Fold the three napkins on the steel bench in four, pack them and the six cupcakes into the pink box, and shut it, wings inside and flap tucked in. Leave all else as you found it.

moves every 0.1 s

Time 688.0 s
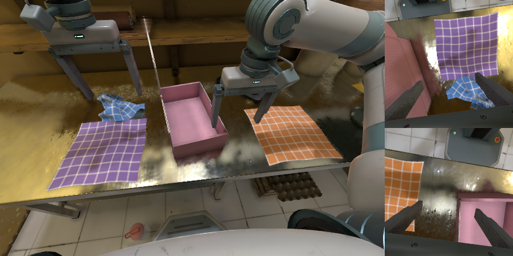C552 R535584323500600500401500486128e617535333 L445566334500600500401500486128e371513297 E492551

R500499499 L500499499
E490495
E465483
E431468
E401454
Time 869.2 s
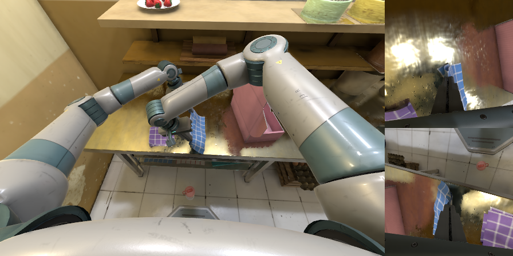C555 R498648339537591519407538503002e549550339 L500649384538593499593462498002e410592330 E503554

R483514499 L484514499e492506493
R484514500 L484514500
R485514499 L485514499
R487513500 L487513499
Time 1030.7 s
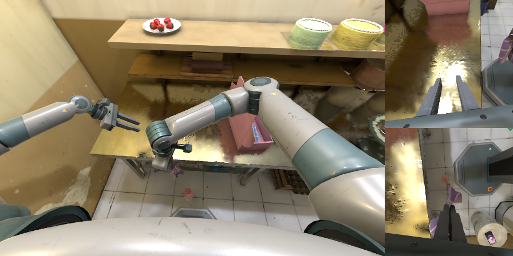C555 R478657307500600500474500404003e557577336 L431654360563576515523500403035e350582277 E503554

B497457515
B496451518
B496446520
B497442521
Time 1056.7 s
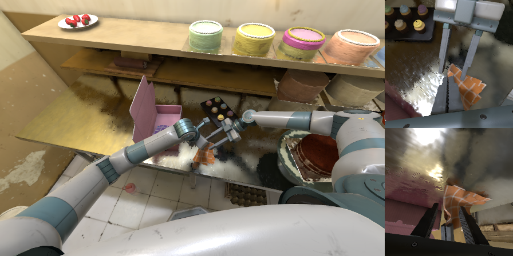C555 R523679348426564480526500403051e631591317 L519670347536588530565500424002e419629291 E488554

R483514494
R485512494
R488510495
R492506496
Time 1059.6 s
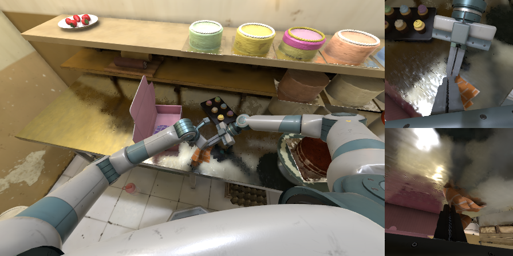C555 R517684347425564480525500403003e626596318 L519670347536588530565500424002e420629291 E488554

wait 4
L499499499500500500510
L499499499500500500508
hold
L499498498500500500497
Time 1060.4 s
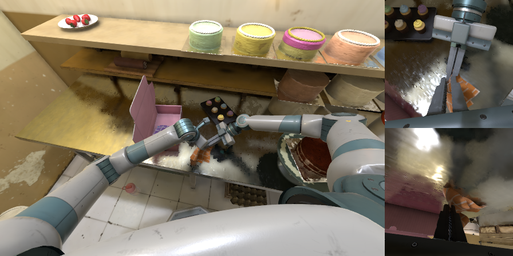C555 R517684347426564480525500403003e626596318 L519670347536588530565500424011e420629291 E488554

hold
hold
L500499499500500500511
hold
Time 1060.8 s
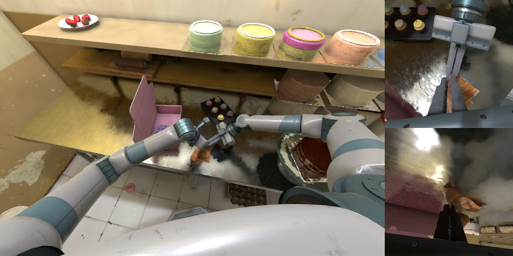C555 R517684347426564480525500403003e626596318 L519670347536588530565500424011e420629291 E488554

hold
L499499499
L498497499501500500503
R499498499 L496492497
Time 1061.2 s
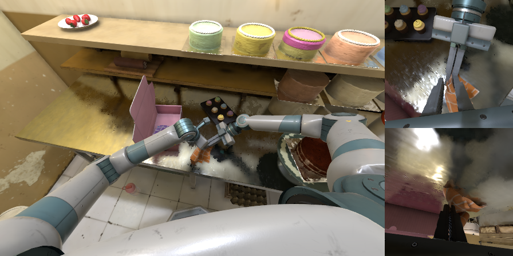C555 R517684347426564480525500403003e626596318 L519670347536588530564500424023e420629291 E488554

L494486495500500500503
L490479493
R499497499500500499500 L488475491500500499504
R500495499501500498500e499492506 L485476489
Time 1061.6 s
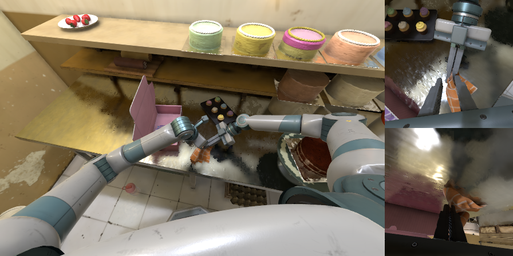C555 R517684347426564480525500403003e626596318 L516664345536588530565500424030e417628292 E488554

R501493498501501496500 L483482487
R503490498502502493500 L480489485
R504487498502503491500 L479495482501500499500
R505483497502504489500 L476498479502500497500
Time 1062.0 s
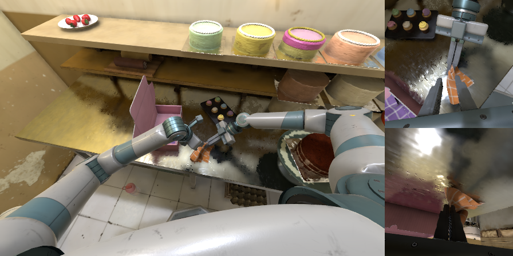C555 R518681347430569483523500403003e627590321 L510660341536588531565500424030e411627290 E488554

R505482496502504488500 L474499477504500496503
R504481497503504487500 L472499475504500495500
R503481497502504487500 L471500474504500495500
R502481496502505486500 L471500474503500496500
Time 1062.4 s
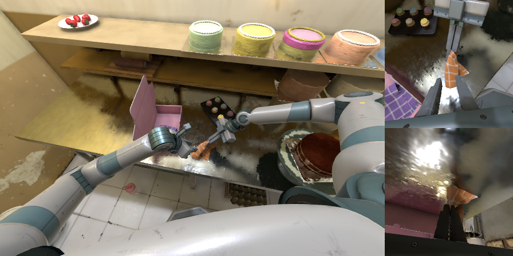C555 R520676346439579489519500402003e628579325 L501660333541584535565500424033e399630280 E488554

R501482495501505485500e490475517 L471501474
R501481494502505483500e486476519 L471502474501501499500
R501480493501505482500 L470503474500502500500
R501480492502506480500 L468505473499502501500
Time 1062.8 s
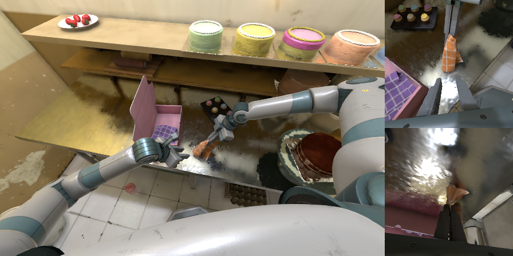C555 R520669345454589493513499401003e625571331 L492660325543583536564500423033e388629270 E488554

R500479492501506480500 L467507472498502502500e466488476
R500480492501506480500 L467509472498503503500
R500480492501506481500 L468510473498503503500
R500482492501506482500 L471509475498503502500
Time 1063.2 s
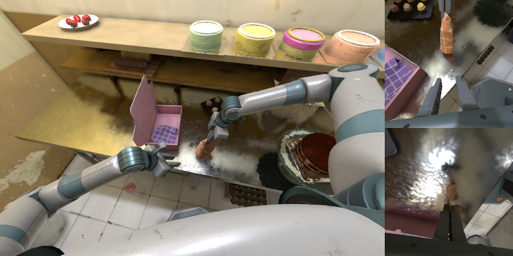C555 R521663342475597497506499400003e616566338 L481663316542585533562500421033e377626261 E488554

R500484493502505484500 L474508477498503502500
R500487494501504488500 L479507481498503502500
R501491495501502491500 L485505486
R501495497500501495500 L492502492
